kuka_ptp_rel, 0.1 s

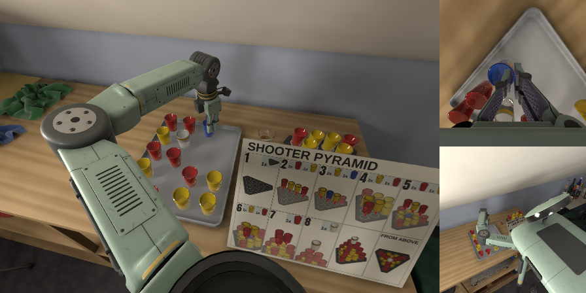R joints -62 100 95 88 81 80 20, 788 167 64, 9 -3 -100, -71 -70 -5, 5. Torso joints 617. Base. Head 12 48. Camera 233 16 585, 66 14 -74, 21 -98 0

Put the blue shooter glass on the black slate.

PTP_REL {A1 0.02, A2 0.17, A3 -0.15, A4 -0.05, A5 -0.19, A6 0.21, A7 0.04}
GRIP(0.3)
